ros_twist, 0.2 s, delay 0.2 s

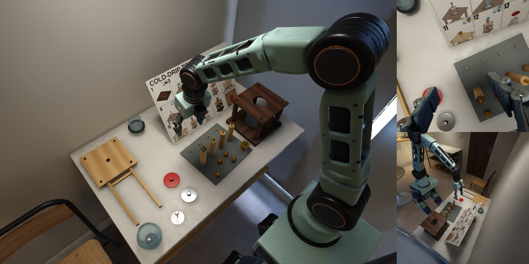R 511 49 219, 18 -4 -98, -11 -99 2, 80. Base. Camera 79 401 914, 45 -41 -80, -67 -75 1

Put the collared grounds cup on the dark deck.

twist: {linear: {x: 0.206, y: 0.115, z: -0.064}, angular: {x: -0.03, y: -0.14, z: -0.07}}
gripper: {position: 0.080}
cmd_vel: {linear: {x: 0.000, y: 0.000}, angular: {z: 0.00}}
